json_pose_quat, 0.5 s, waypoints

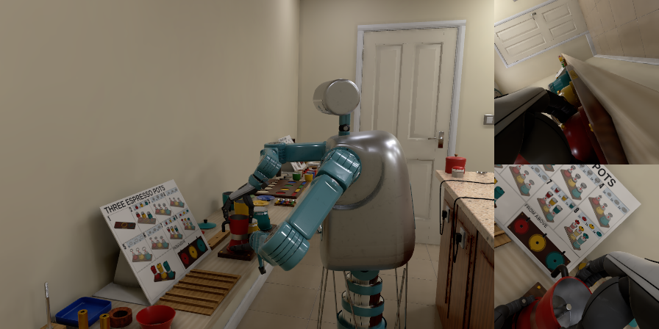R 437 81 131, 0 1 -100, 100 9 0, 65, tips 15 8 124, 24 87 125, 7 87 125. L 433 84 40, 89 -29 -34, 27 96 -9, 65, tips 15 -7 125, 24 -88 125, 6 -85 125. Base. Camera -18 1403 551, 30 -94 -16, -95 -31 0
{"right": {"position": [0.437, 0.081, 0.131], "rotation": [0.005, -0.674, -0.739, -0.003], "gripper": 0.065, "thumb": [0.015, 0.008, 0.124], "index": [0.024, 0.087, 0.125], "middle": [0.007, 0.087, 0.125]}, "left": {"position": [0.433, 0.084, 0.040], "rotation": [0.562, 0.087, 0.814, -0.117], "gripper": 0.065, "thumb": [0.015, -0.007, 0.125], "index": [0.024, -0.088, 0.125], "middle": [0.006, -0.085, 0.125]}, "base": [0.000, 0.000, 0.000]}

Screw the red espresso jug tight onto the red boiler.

{"right": {"position": [0.439, 0.080, 0.124], "rotation": [0.001, -0.954, -0.300, 0.000], "gripper": 0.049, "thumb": [0.018, 0.048, 0.115], "index": [0.022, 0.067, 0.123], "middle": [0.006, 0.067, 0.121]}, "left": {"rotation": [0.561, 0.086, 0.815, -0.118], "gripper": 0.050, "thumb": [0.020, -0.048, 0.116], "index": [0.022, -0.067, 0.123], "middle": [0.005, -0.066, 0.120]}}
